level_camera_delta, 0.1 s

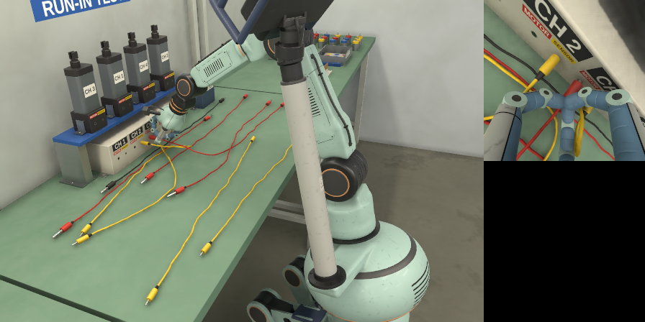R -296 591 1250, -54 81 23, 17 -17 97, 0, tips 0 -7 133, 8 3 127, -4 8 134. Base. Camera 631, -1 48 88, 100 3 0

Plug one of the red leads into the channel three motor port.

R490501505500500501499t500514490i492497494m518484482 B500500500
